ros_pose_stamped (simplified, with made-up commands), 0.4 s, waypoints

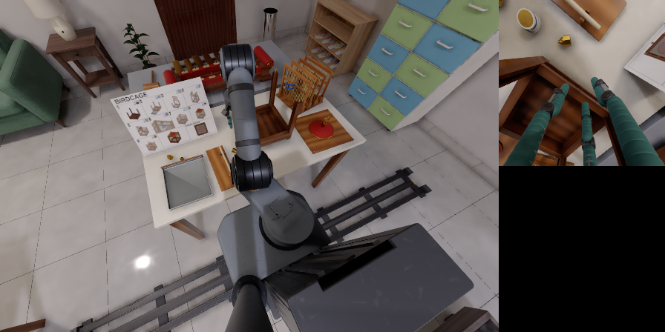R 626 -67 96, 0 1 -100, 19 98 1, 54. Base. Camera 0 141 803, 45 -20 -87, -41 -91 0
pose: {position: {x: 0.6255, y: -0.0669, z: 0.0959}, orientation: {x: -0.094, y: -0.996, z: -0.004, w: 0.000}}
gripper: {position: 0.0540}
base: {forward: 0.0000, left: 0.0000, turn_left: 0.000}

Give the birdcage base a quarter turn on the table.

pose: {position: {x: 0.6262, y: -0.1009, z: 0.0941}, orientation: {x: -0.013, y: -1.000, z: -0.002, w: 0.003}}
base: {forward: 0.0000, left: -0.0006, turn_left: 0.000}
